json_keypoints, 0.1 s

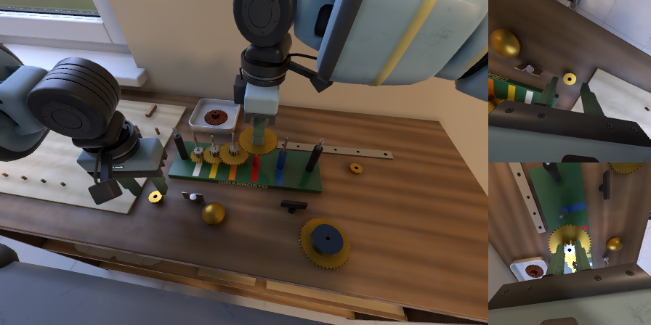R 506 30 918, 0 1 -100, -100 -5 0, 20. L 387 233 849, 0 -1 -100, -19 98 -1, 44. Base. Head 9 52. Camera 220 12 1196, 60 10 -79, 16 -99 0
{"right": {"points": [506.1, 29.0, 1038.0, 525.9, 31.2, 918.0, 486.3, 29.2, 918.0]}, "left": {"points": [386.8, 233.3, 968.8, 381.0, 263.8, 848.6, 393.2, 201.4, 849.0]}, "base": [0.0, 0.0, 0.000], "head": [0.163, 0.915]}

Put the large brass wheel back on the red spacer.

{"right": {"points": [506.6, 29.0, 1036.9, 520.7, 30.9, 916.9, 492.3, 29.4, 916.9]}, "left": {"points": [386.6, 233.3, 968.9, 380.9, 263.7, 848.7, 393.0, 201.3, 849.1]}, "base": [0.0, 0.2, 0.000], "head": [0.161, 0.915]}
